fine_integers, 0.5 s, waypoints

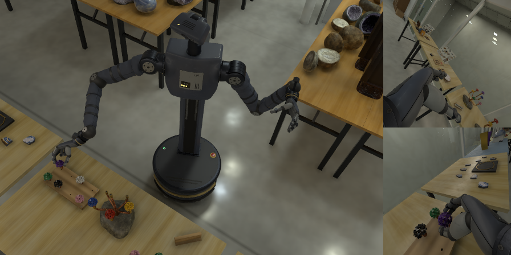R 552 -619 102, 77 -13 -63, -16 -99 0, 37, tips 15 21 124, 24 72 125, 6 72 125, -10 41 57, -22 41 52. L 320 465 405, 69 -70 -18, -70 -71 4, 96, tips 15 12 123, 21 -106 124, 4 -106 125, -13 -107 122, -28 -104 102. Base. Camera 1415 115 1618, -62 -4 -78, -13 99 5
55223,-61944,10198,27637,-2266,13172,3651,1512,2051,12439,2352,7170,12526,585,7234,12539,-977,4124,5691,-2158,4079,5172,31951,46509,40509,19380,-7623,15887,9600,1503,1196,12309,2111,-10563,12425,400,-10617,12531,-1256,-10691,12154,-2815,-10435,10223,0,0,0

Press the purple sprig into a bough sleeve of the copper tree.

60059,-53844,17110,28077,-981,13348,2118,1600,3354,12142,2352,6571,12426,585,6613,12388,-1072,4290,5546,-2121,4086,5171,31990,46565,40472,19380,-7619,15883,9600,1501,1195,12310,2111,-10563,12425,400,-10616,12531,-1257,-10691,12154,-2816,-10435,10223,-1,-1,1
